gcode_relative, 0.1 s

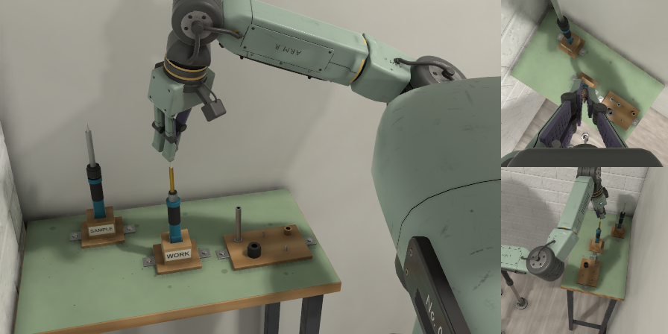R 607 410 239, 21 23 -95, 73 -68 0, 6. Base. Camera -206 294 692, 85 -2 -52, -1 -100 2

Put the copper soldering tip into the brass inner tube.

G91 G1 X0.1 Y0.0 Z-2.6 A0.0 B0.0 C0.0 S0.0
